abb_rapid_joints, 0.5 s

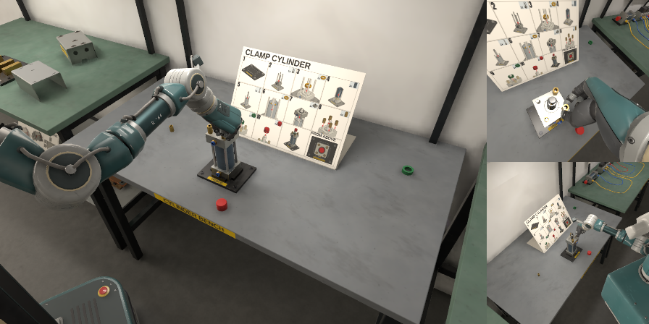R joints 43 25 -47 77 31 -68 68, 656 -95 191, -4 37 -93, 89 -40 -21, 1, tips 13 35 124, 17 59 125, 6 44 67, -10 40 59, -21 39 54. Torso joints 898. Base. Camera 382 -809 771, 31 67 -67, 89 -46 -6
MoveAbsJ [43.3,25.4,-47.2,76.5,31.4,-67.5,67.8], vmax, fine, tool0;
g_MoveTo 0.8;
Set_thumb [13.3,35.3,123.9];
Set_index [16.5,58.6,125.3];
Set_middle [6.5,43.6,67.1];
Set_ring [-9.8,40.3,59.3];
Set_little [-21.1,39.4,53.5];
Set_torso [898.4];
Set_base [0.0,0.0,0.0];

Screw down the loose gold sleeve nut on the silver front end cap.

MoveAbsJ [41.5,20.8,-45.6,78.0,17.7,-78.4,92.6], vmax, fine, tool0;
g_MoveTo 0.0;
Set_thumb [17.2,45.3,120.8];
Set_index [17.8,47.0,121.3];
Set_middle [6.5,43.6,63.6];
Set_ring [-9.8,41.4,57.0];
Set_little [-21.4,41.1,50.8];
Set_base [-0.1,0.0,0.0];
